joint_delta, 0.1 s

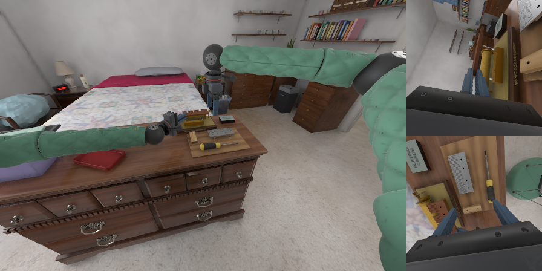R joints 109 39 -96 106 106 -92 -31, 728 -108 192, 0 0 -100, -99 -14 0, 82. L joints 86 48 -98 121 -17 -37 13, 804 32 119, 80 -60 -3, -4 -1 -100, 8. Torso joints 450. Base. Head -6 35. Camera 143 -8 462, 81 -8 -58, -10 -100 0

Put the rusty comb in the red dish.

L507495490551500444493493 B500500500
